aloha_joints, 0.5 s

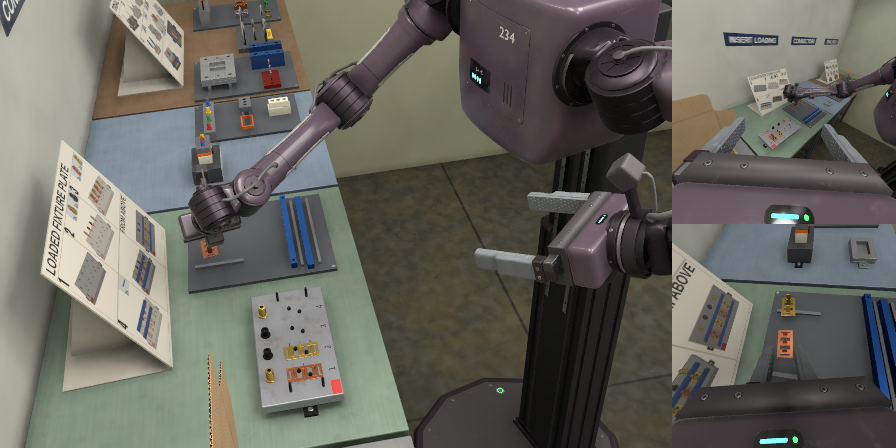R joints 39 21 -50 63 18 -104 -78, 577 -322 74, -4 -69 -72, -100 6 0, 28. L joints 61 130 -71 119 1 71 -94, 354 368 459, 43 -86 -29, -89 -45 3, 110. Torso joints 885. Base. Camera 781 919 991, -29 -74 -60, -91 41 -7
[1.067, 2.273, -1.242, 2.076, 0.020, 1.233, -1.648, 1.00, 0.673, 0.372, -0.864, 1.103, 0.317, -1.821, -1.369, 0.25, 0.885, 0.000, 0.000, 0.000]

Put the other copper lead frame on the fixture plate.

[1.067, 2.274, -1.244, 2.076, 0.021, 1.234, -1.648, 1.00, 0.705, 0.302, -0.859, 0.908, 0.443, -1.764, -1.419, 0.25, 0.885, 0.000, 0.000, 0.000]
